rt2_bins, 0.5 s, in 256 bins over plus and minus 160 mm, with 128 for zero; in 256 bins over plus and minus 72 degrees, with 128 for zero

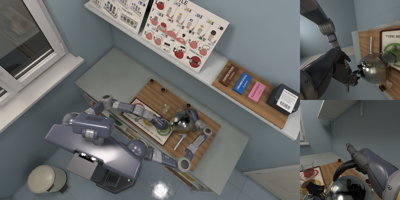R 517 -409 1023, 14 78 -61, 82 26 52, 0, tips 66 95 79, 21 40 67, 5 40 59, -12 41 54, -29 45 58. L 368 -309 1067, 61 -55 -57, 70 71 6, 32, tips 15 -15 124, 15 -79 125, 6 -44 74, -10 -40 66, -21 -39 60. Base. Camera -90 -300 2347, 41 11 -91, 37 -93 5

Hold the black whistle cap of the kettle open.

0 128 128 128 128 128 128 255 128 128 128 128 128 128 128 128 128 128 128 128 128 128 128 143 102 103 128 128 128 171 128 128 128 128 128 128 128 128 128 128 128 128 128 128 128 128 128 128
